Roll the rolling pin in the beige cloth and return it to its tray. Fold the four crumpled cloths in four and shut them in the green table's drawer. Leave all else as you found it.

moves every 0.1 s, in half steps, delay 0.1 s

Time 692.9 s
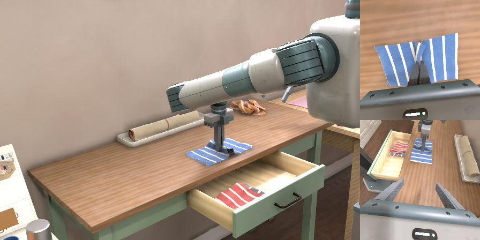C520 R599649724449575458437500577110e701576705 L532687668501600501578499563004e496602592

hold
hold
L499506496
hold
hold
L498504494
hold
hold
L499506496
hold
L499504496
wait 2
L498506494
hold
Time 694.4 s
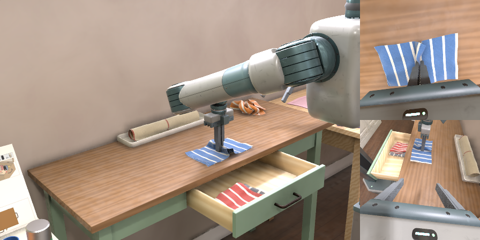C520 R599649724449575458437500577110e701576705 L532687668501600501578499563004e496602592

L498504494
hold
hold
L499506496
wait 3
L498498494
L498492494
L498480494499498503500
L499468496
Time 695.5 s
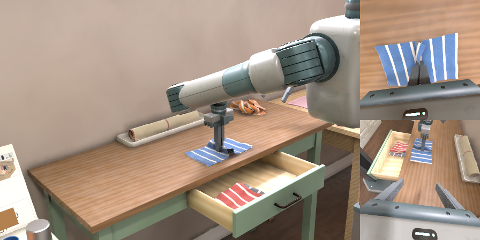C520 R599649724449575458437500577110e701576705 L532687668501600500578499563004e496602592

L499458498
L501456497
L499456496
L499458496
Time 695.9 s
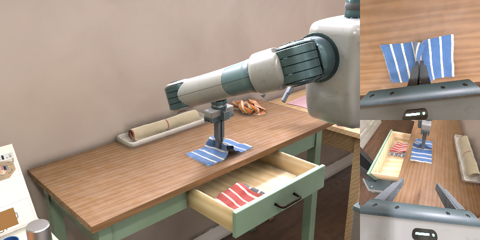C520 R599649724449575458437500577110e701576705 L532681668500600500577500563004e495600592

L499464496
L499472496
L501482496
hold
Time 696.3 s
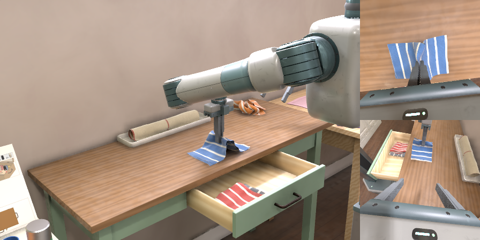C520 R599649724449575458437500577110e701576705 L532676668500600500577500563004e494597592

hold
hold
L499498498
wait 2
L501484497
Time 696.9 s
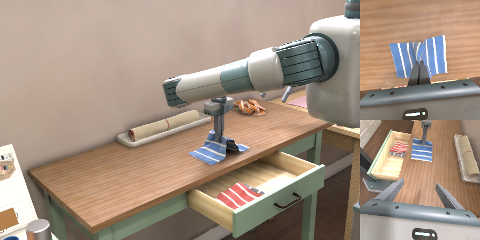C520 R599649724449575458437500577110e701576705 L532674668500600500577500563004e494596592

L501468497
L506444498
L510430499e496460514
L516422497
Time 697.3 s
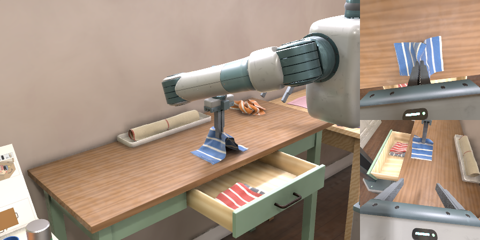C520 R599649724449575458437500577110e701576705 L532669668500600500577500563004e493595592

L520422498
L528424495
L535428493501502497500
L545434489503502495500
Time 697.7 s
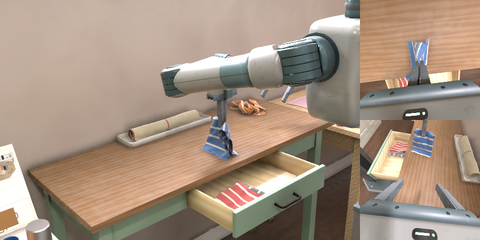C520 R599649724449575458437500577110e701576705 L536657668500600500577500563004e492588594

L554440486504502494500
L553450487504500494500
L546460487
L530476490
